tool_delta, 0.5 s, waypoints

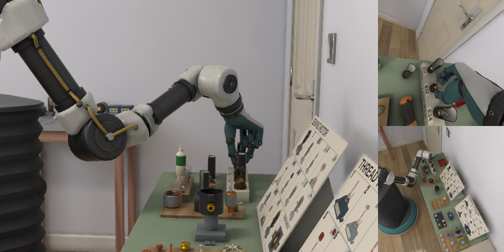R 128 288 1351, 1 100 0, 65 0 76, 20, tips 15 29 124, 24 65 125, 6 64 125, -10 40 66, -21 39 59. Base. Camera 357, 0 15 99, 100 -1 0

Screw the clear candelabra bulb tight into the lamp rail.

R498501500500501419501t499500500i500500500m500500500l500500500 B500500500
